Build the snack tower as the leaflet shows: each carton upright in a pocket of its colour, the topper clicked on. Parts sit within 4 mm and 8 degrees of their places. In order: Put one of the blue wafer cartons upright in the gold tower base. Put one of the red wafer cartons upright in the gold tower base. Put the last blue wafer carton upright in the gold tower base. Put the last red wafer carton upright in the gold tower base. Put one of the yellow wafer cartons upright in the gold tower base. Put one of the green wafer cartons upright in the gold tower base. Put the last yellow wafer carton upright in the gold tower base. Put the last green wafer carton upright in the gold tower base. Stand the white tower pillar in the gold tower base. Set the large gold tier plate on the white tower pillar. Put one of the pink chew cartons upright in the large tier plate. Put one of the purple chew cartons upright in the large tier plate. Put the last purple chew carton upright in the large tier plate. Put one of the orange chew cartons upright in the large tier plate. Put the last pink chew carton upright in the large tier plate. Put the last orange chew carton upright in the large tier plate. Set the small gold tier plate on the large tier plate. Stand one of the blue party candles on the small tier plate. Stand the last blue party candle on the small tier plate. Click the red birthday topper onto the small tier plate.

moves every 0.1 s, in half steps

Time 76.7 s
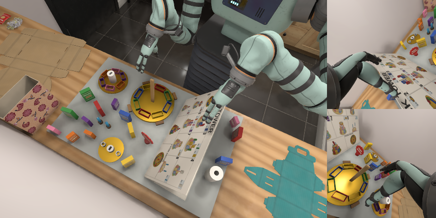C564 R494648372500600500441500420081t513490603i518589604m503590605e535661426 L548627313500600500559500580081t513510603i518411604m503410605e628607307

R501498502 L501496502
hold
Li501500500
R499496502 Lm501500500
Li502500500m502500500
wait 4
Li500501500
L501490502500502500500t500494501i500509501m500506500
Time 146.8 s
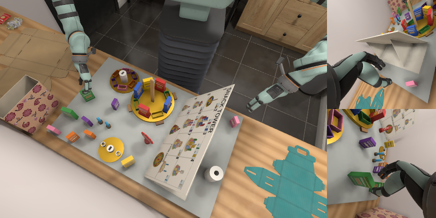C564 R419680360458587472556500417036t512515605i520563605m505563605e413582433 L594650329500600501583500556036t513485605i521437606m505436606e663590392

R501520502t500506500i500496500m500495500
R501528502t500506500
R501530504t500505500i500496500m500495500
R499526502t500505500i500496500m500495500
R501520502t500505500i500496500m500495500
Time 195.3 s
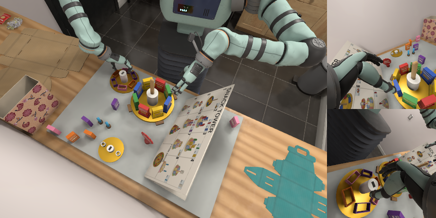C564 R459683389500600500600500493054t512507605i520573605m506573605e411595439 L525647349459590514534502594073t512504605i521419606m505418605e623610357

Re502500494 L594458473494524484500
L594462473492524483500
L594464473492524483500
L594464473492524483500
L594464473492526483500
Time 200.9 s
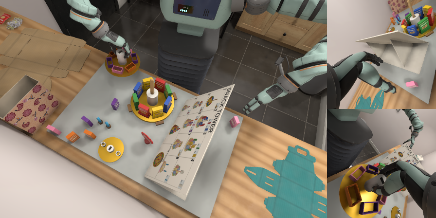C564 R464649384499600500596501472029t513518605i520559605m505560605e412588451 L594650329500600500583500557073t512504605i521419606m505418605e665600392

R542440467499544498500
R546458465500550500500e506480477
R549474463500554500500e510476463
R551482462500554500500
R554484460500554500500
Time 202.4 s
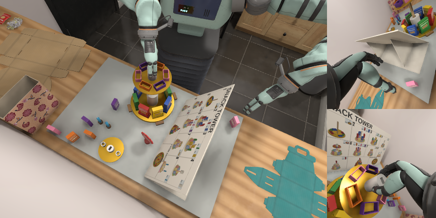C564 R498640357500600501506501400029t512518604i520559605m505560605e434566412 L594650329500600500582500557073t512504605i521419606m505418605e665600393

R497504503500502500500
hold
hold
hold
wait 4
R497498503
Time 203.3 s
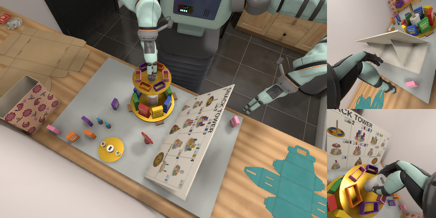C564 R497640357500600501505501400029t512518604i520559605m505560605e435567412 L594650329500600500582500557073t512504605i521419606m505418605e665600393

hold
hold
hold
R499500504
R499504504498500499500
R499508502
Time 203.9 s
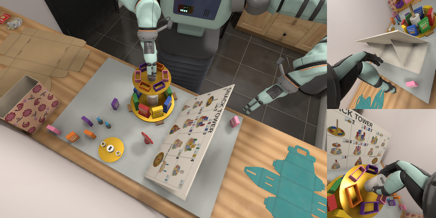C564 R497641357500600500505500400029t512518604i520559605m505560605e434567412 L594650329500600500582500557073t512504605i521419606m505418605e665600393

R499512502
R499516504
R499514504
R499506502
hold
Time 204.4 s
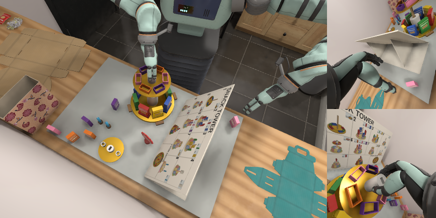C564 R497645357500600500505500400029t512518604i520559605m505560605e434569409 L594650329500600500583500557073t512504605i521419606m505418605e665600393

R499498504
hold
hold
R498504501
R499514502
R499530502
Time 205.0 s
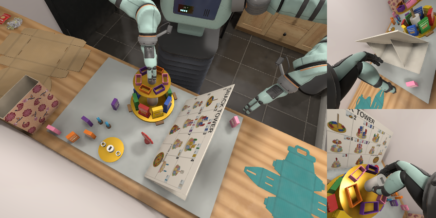C564 R497647357500600500505500400029t512518604i520559605m505560605e434570408 L594650329500600500582500557073t512504605i521419606m505418605e665600393

R499546504
R499556504
R499560502
R498556501e505534472
R497550503e504534476
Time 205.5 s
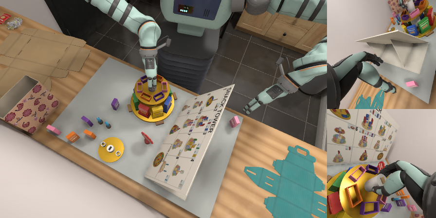C564 R497662357500600500505500400029t513518604i520559605m505560605e435579401 L594650329500600500582500557073t512504605i521419606m505418605e665600393

R499538504e505530481
R499526502e499524487
R498512501e500516494
R499504502e501504496
hold
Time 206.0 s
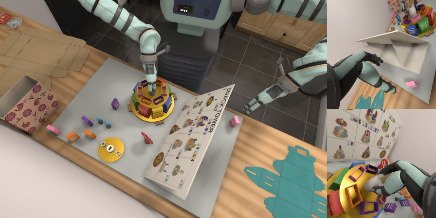C564 R497669357500600500505500400029t512518604i520559605m505560605e436584398 L594650329500600500583500557073t512504605i521419606m505418605e665600393

hold
hold
Rt502518495i499490498m500491497 L498492501500502500500t500499500i499502500m500502500
R497498503t501506499i500497499m500497499 L499490502500506500500t500494500i499508500m500508500
Rt500499500i500501500m500501500 L501512504500512500500t500490500i500511500m500512500
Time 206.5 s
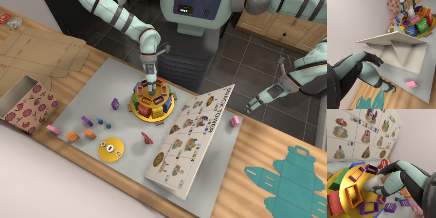C564 R497669357500600500505500400030t512518604i520559605m505560605e435584398 L594649329500600500584500555068t513502605i520422606m505421605e665600392

R499498502t500499500i500502500m500501500 L500542506498520499500t500491500i500511500m500512500
R499496502t500499500i500502500m500502500 L502566509498524499500t500492500i500511500m500512500
R499492502t500498500i500502500m500502500 L502578509501526498500t500492500i500504500m500505500
R499488504t500495500i500505500m500506500 L502582507501526498500t500492500i500505500m500505500
R497482503t500490500i500510500m500510500 L502580509500526500500t500502499
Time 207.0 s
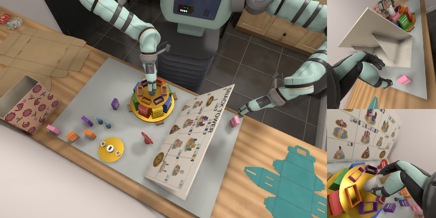C564 R497668357500600500505500400040t512513605i520565605m505566605e435584399 L595670330500600500595500532039t513487605i520436606m505436606e664609390

R489460501500498500500i500509500 L502574509500522500500t501495499i500507499m500506499e491540485
R477440502500492500500 L500564506498518499500t500497500i500501500m500501500
R448448503500482500500t500498500 L498548506498512499500t500493499i500502499m500502499
R417464501500474500500 L498532506t500498500i500498500m500498500
R403476499500468500500 L497518503
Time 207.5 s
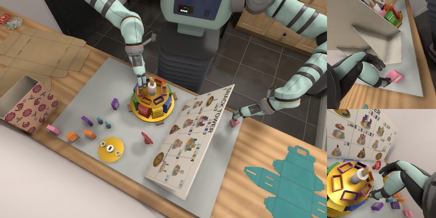C564 R484657357500600500521500402054t512506605i520572605m505572605e425578414 L595685331500600500598500521032t513483604i520439605m505438605e662618387

R401480499500466500500 L499506502
R403480499500468500500e469500579 L499500502
R407480499500468500500
R416482499499470502500
R428486500499474502500
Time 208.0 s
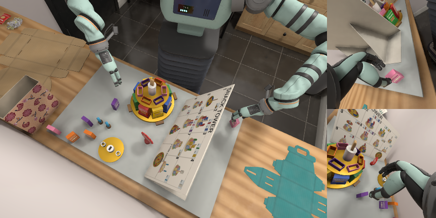C564 R459652356501600500548500412054t512506605i520572605m505572605e416580436 L595685331500600500598500521034t513484604i520438605m505437605e662619387

R446488500499480502500
R463490501500484500500
R479492503
R491496504499496502500
R499496502499498502500
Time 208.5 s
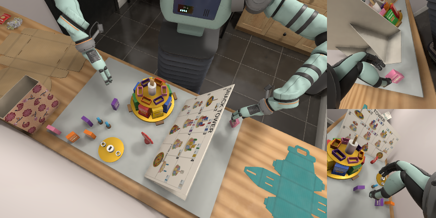C564 R451651356501600500556500417054t512506605i520572605m505572605e414583440 L595685331500600500598500521034t513484604i520438605m505437605e662619387

hold
R501498502
hold
hold
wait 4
R501496502 L501508502t500495500i500505500m500505500
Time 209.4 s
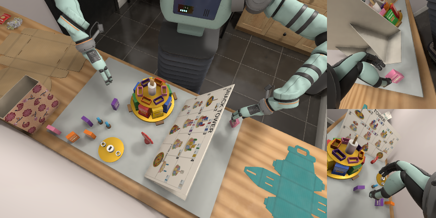C564 R451651356500600500556500417054t512506605i520572605m505572605e414583440 L595686331500600500598500521033t513484604i520438605m505438605e662619387

L501518504502502501500
L501524504t500495500i500505500m500505500
L501528502t500496500i500505500m500505500
L501526502t500496500i500505500m500505500
L501518502t500496500i500505500m500505500
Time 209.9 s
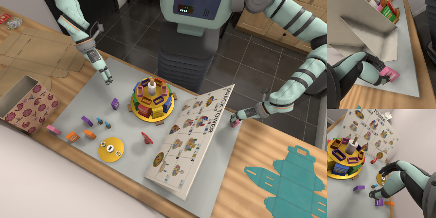C564 R451651356500600500556500417054t512506605i520572605m505572605e414583440 L595693331500600501598500521018t513477605i520446605m505446605e661623386

L500508500t500496500i500505500m500505500
L499500502t500496500i500505500m500505500
Lt499500500i500502500m500505500
Lt500495499m500501499
Lt501490497i499503498m500502498
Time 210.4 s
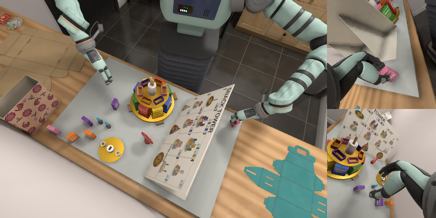C564 R451651356500600500556500417054t512506605i520572605m505572605e414583440 L595694331500600501598500521013t513475605i520450606m505450605e661624386

Lt501486496i499505498m500504498
Lm500505498
Li499507498m500506497
L499494502
L499488502
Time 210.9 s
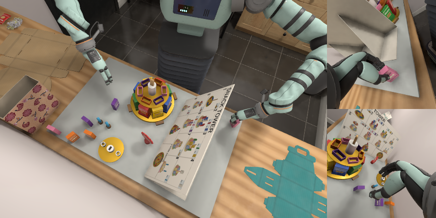C564 R451651356500600500556500417054t512506605i520572605m505572605e414583440 L595693331500600501598500521011t513474604i520450605m506450605e661624386

L499474502
L499448502
L499422502
L497400503
L495388503
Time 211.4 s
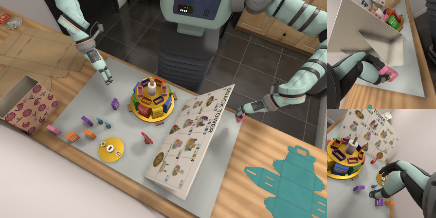C564 R451651356500600500556500417054t512506605i520572605m505572605e414583440 L595677331500600500598500521011t513474604i520450605m506450605e663615388

L493384504
L490380506499500502500e502444507
L486382507
L481384510499502502500
L474384512498502501500
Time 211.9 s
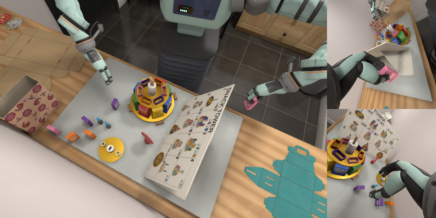C564 R451651356500600500556500417054t512506605i520572605m505572605e414583440 L591643333499600499598501520011t513474604i520450605m506450605e663601390

L467386514
L453396521497502503500
L436412525497504505500
L417446532494504507500t502488496i499506498m499505498
L404480537492504506500
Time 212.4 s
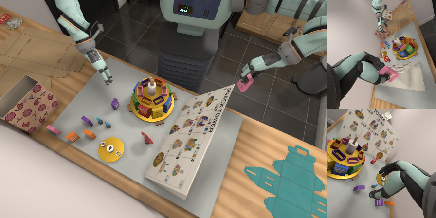C564 R451651356500600500556500417054t512506605i520572605m505572605e414583440 L573621339496600495598505518011t513474604i520450605m505450605e658595384

L397508539494504509500
L395524539494504509500e459510452
L397530539492506508500
L396530541492506508500
R501498502 L396532541493506511500
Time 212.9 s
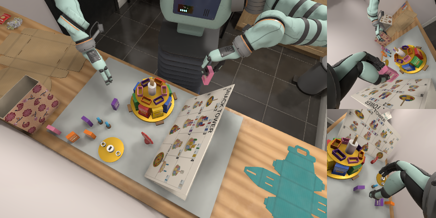C564 R451651356500600500556500417054t512506605i520572605m505572605e414583440 L544628349489599488598512513011t513474604i520450605m505450605e645598370

L397536539493506511500
L399542538492504508500
L405550537494504509500
L417566534494506507500
L430580529494504507500
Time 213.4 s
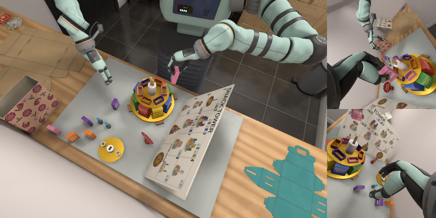C564 R451651356500600500556500417054t512506605i520572605m505572605e414583440 L518643358483597483598519507011t513474604i520450605m505450605e623607357

L453584521497502505500
L474580514497502503500
L490566508
L497546503
L501526502
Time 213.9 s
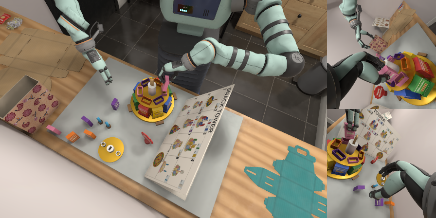C564 R451651356500600500556500417054t512506605i520572605m505572605e414583440 L512660360481596482598521506011t513474604i520450605m505450605e616623356

L501510502
hold
hold
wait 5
L504498501
hold
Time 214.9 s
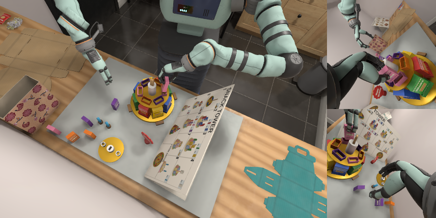C564 R451651356500600500556500417054t512506605i520572605m505572605e414583440 L512662360480596482598521506011t513474604i520450605m505450605e616625357

hold
L503496503
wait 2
L504502501501502502500
L505506503503506505500
L508510508
